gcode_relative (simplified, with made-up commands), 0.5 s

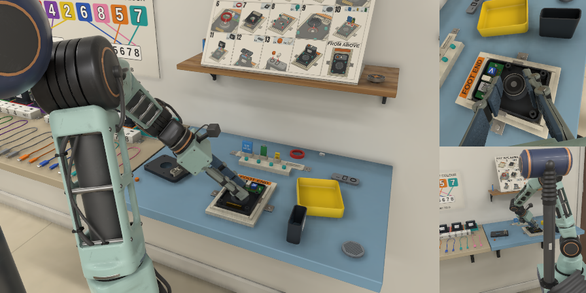R 457 125 57, 49 -50 -71, -72 -69 -1, 38. Base. Camera -148 -317 578, 68 56 -48, 63 -77 -1

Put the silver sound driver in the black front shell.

G91 G1 X0.7 Y0.5 Z-10.1 A0.3 B-0.2 C-0.4 S23.9
